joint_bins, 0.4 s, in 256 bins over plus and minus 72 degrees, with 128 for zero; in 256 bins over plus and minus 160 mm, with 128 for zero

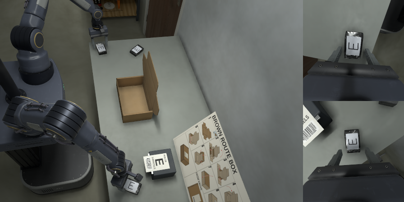R joints 26 37 -13 106 -28 15 23, 417 -450 68, 18 -11 -98, -55 -84 0, 72. L joints 64 49 31 92 -41 44 -94, 399 446 31, 3 -21 -98, -99 -16 1, 72. Torso joints 592. Base. Camera 341 -722 1177, 21 51 -84, 97 -22 12

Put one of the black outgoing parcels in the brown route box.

128 128 128 128 128 128 128 167 127 130 126 128 127 126 130 158 128 128 128 128
